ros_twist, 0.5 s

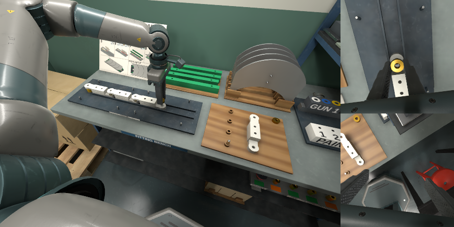R 419 -282 312, 7 -10 -99, -54 -84 4, 128. L 549 283 70, -1 0 -100, -99 -13 1, 28. Base. Head 26 48. Camera 126 34 512, 61 29 -74, 43 -90 0

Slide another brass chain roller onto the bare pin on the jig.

right_twist: {linear: {x: 0.000, y: 0.000, z: 0.000}, angular: {x: 0.00, y: 0.00, z: 0.00}}
right_gripper: {position: 0.128}
left_twist: {linear: {x: 0.002, y: 0.001, z: -0.012}, angular: {x: -0.01, y: -0.02, z: 0.00}}
left_gripper: {position: 0.000}
cmd_vel: {linear: {x: 0.000, y: 0.000}, angular: {z: 0.000}}
head: {pan: 0.00, tilt: 0.00}
